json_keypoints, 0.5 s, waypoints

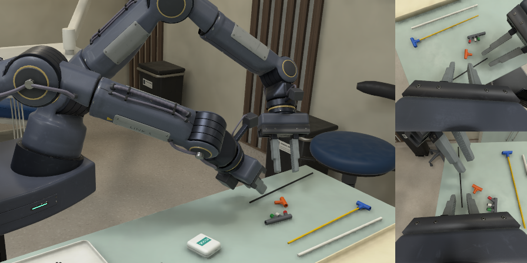R 479 415 41, 0 72 -70, 100 0 0, 26. L 494 502 65, 46 -33 -82, -59 -81 0, 30. Camera 1062 -329 513, -67 65 -35, 68 73 4
{"right": {"points": [479.5, 328.3, 124.3, 456.4, 414.5, 40.9, 502.1, 414.6, 40.9]}, "left": {"points": [438.6, 542.3, 163.3, 479.4, 482.0, 64.7, 508.9, 522.7, 64.8]}}

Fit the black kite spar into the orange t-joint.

{"right": {"points": [479.4, 354.0, 99.5, 456.5, 440.2, 16.1, 502.2, 440.3, 16.1]}, "left": {"points": [438.7, 542.4, 163.2, 479.5, 482.0, 64.6, 509.0, 522.7, 64.7]}}
